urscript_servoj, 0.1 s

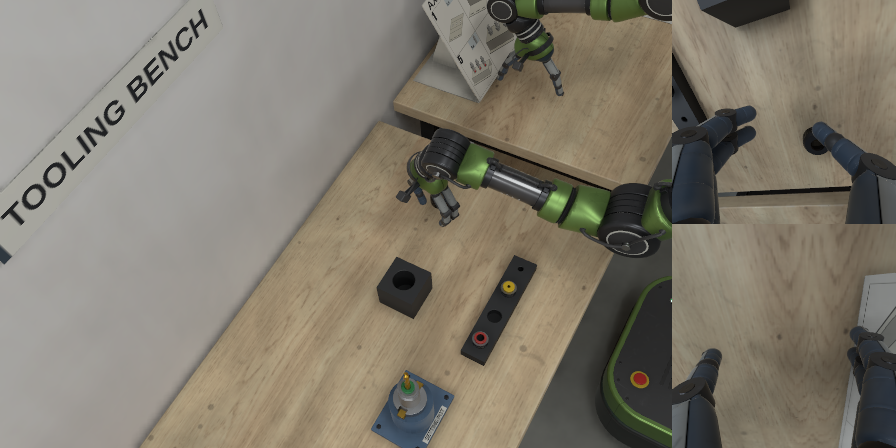R joints -3 54 21 2 -115 4, 660 -182 66, 0 0 -100, 100 0 0, 126, tips 0 -75 146, 12 74 147, -12 74 147. L joints 7 29 76 15 -74 154, 675 275 107, -11 3 -99, 94 -32 -11, 57, tips 0 38 145, 12 -36 147, -12 -37 146. Torso joints 679. Base. Camera 232 1002 1373, 40 -39 -83, -83 -53 -15
servoj([-0.0602, 0.9480, 0.3704, 0.0422, -2.0148, 0.0648]) # right
rq_move(0) # right
set_thumb([0.000, -0.075, 0.146]) # right
set_index([0.012, 0.074, 0.147]) # right
set_middle([-0.012, 0.074, 0.147]) # right
servoj([0.1282, 0.4975, 1.3257, 0.2639, -1.2910, 2.6879]) # left
rq_move(139) # left
set_thumb([0.000, 0.038, 0.145]) # left
set_index([0.012, -0.036, 0.147]) # left
set_middle([-0.012, -0.037, 0.146]) # left
set_torso([0.679])
set_base([0.000, 0.000, 0.0000])

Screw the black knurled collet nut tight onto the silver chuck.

servoj([-0.0601, 0.9473, 0.3718, 0.0425, -2.0156, 0.0645]) # right
servoj([0.0159, 0.5364, 1.1650, 0.2207, -1.1301, 2.7565]) # left
set_base([0.000, 0.000, -0.0003])
